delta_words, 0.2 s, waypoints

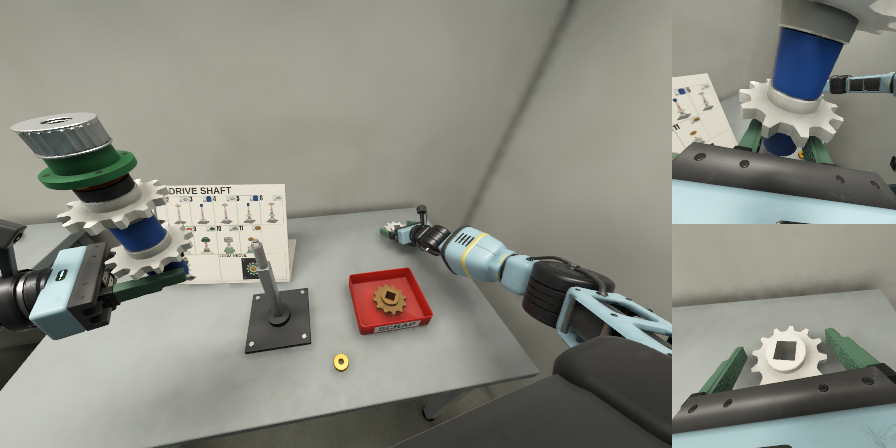R 232 563 649, -32 47 82, 93 -2 37, 110. L -240 260 217, 85 16 51, 51 0 -86, 44. Base. Head -17 40. Camera 1333, 0 64 77, 100 0 0

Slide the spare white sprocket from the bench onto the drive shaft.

R down 10 tipaway 0 L up 2 near 1 tipaway 0 close 10 B500500500
